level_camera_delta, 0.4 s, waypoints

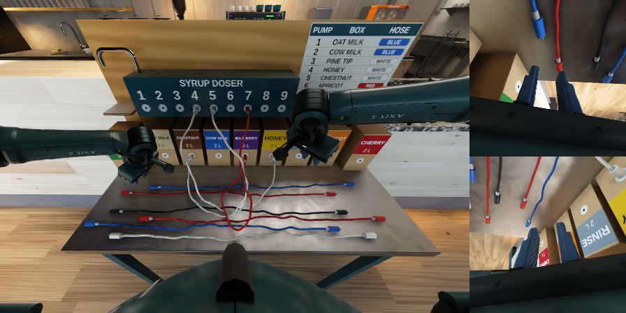R 225 308 344, 40 86 31, -61 0 79, 26. L -334 414 359, -47 87 17, -33 1 -94, 26. Base. Head 0 41. Camera 1303, 0 66 75, 100 0 0

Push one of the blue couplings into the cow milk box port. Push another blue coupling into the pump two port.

R639564503499540501500 L519524515500478500500 B500500500
